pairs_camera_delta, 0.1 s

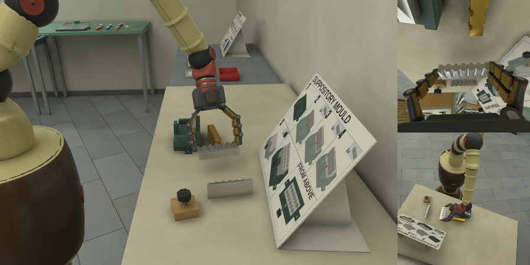R 54 43 990, 16 98 -10, 98 -14 15, 120. Base. Camera 1426, -2 -89 -45

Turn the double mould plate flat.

position x=+1 y=-10 z=-7 rotation rx=+6.3 ry=+5.1 rz=-2.7 grip=-12 | base forward=+0 left=+0 turn_left=+0.0
